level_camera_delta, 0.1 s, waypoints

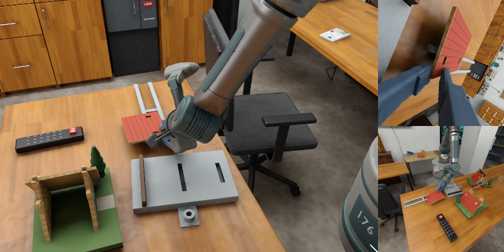R -57 565 688, -29 66 69, -26 -75 61, 16. Base. Camera 608, 0 63 78, 100 0 0

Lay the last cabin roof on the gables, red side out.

R501503500499500499484 B500500500
